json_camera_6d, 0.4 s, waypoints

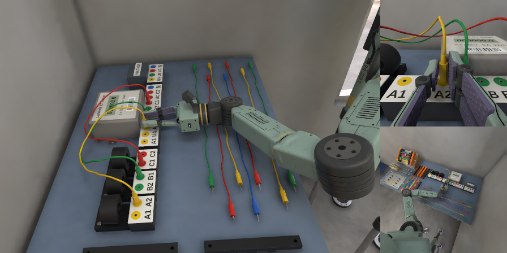R -122 -18 841, -99 11 6, -3 -68 73, 14. Base. Camera 617, -6 -73 -68
{"arm": {"position": [-0.122, -0.018, 0.841], "rotation": [-0.122, -0.725, -0.678, -0.033, -0.680, 0.733], "gripper": 0.014}, "base": [0.000, 0.000, 0.000]}

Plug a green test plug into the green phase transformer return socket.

{"arm": {"position": [-0.118, -0.019, 0.840], "rotation": [-0.125, -0.724, -0.678, -0.033, -0.680, 0.732], "gripper": 0.027}, "base": [0.000, 0.000, 0.000]}
